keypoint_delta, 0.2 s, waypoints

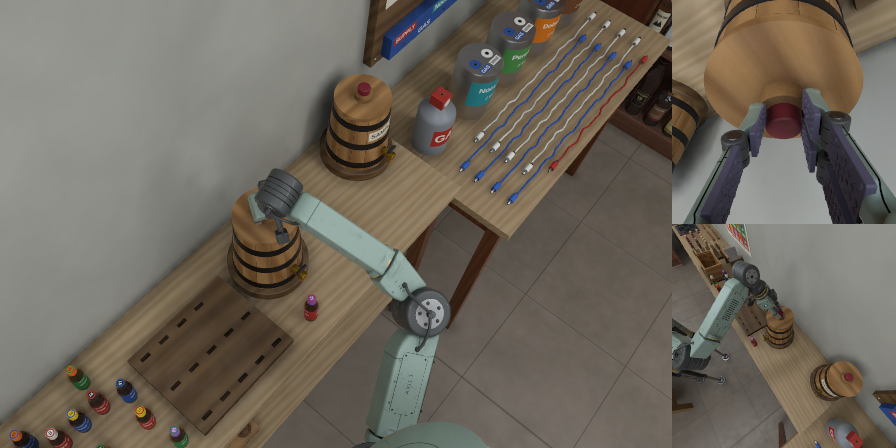R -82 1244 751, -15 91 39, -94 0 -34, 30. Base. Camera 1496, 5 86 50, 100 -6 0

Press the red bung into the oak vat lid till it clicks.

R500502500490500498511500506 B500500500
